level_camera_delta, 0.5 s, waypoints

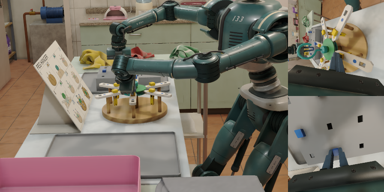R -131 618 2165, 0 100 2, 100 0 0, 17. L -58 567 1766, 16 65 75, -12 76 -64, 0. Base. Camera 697, -1 32 95, 100 3 0

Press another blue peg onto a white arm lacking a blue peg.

R504430494500495500483 L500500500500500500501 B500500500
